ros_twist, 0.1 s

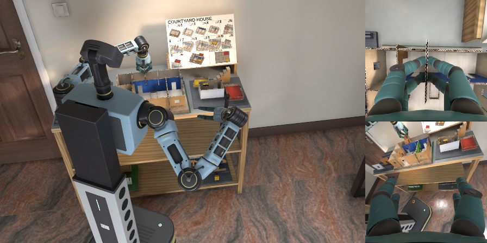R 283 -396 270, 57 62 -54, 55 -78 -32, 112, tips 19 -66 131, 19 66 131, -19 66 131, -19 -66 131. L 668 170 159, 29 18 -94, 51 -86 -1, 0, tips 19 8 129, 19 -6 130, -19 -6 128, -19 7 129. Base. Camera -913 -793 1307, 69 32 -65, 39 -92 -4

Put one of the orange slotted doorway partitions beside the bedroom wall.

right_twist: {linear: {x: 0.000, y: 0.000, z: 0.000}, angular: {x: 0.00, y: 0.00, z: 0.00}}
right_gripper: {position: 0.112}
right_thumb: {thumb_x: 0.000, thumb_y: 0.000, thumb_z: 0.000}
right_index: {index_x: 0.000, index_y: 0.000, index_z: 0.000}
right_middle: {middle_x: 0.000, middle_y: 0.000, middle_z: 0.000}
right_ring: {ring_x: 0.000, ring_y: 0.000, ring_z: 0.000}
left_twist: {linear: {x: 0.001, y: -0.001, z: -0.025}, angular: {x: 0.00, y: 0.00, z: 0.00}}
left_gripper: {position: 0.000}
left_thumb: {thumb_x: 0.000, thumb_y: 0.000, thumb_z: 0.000}
left_index: {index_x: 0.000, index_y: 0.000, index_z: 0.000}
left_middle: {middle_x: 0.000, middle_y: 0.000, middle_z: 0.000}
left_ring: {ring_x: 0.000, ring_y: 0.000, ring_z: 0.000}
cmd_vel: {linear: {x: 0.000, y: 0.000}, angular: {z: 0.00}}
